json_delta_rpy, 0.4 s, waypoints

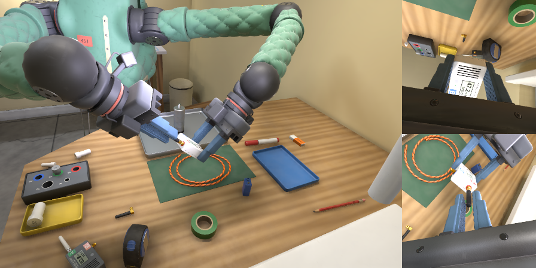R 802 386 226, -32 64 -70, 22 76 60, 13. L 756 451 156, 32 -62 -72, 89 45 0, 44. Camera 1176 433 486, -83 4 -56, 1 100 7

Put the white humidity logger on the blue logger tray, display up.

{"right": {"position": {"x": 0.0, "y": 0.3, "z": -0.3}, "rotation": {"roll": -0.1, "pitch": 0.1, "yaw": -0.1}, "grip": 0.00}, "left": {"position": {"x": -0.1, "y": -0.2, "z": 0.3}, "grip": 0.31}}
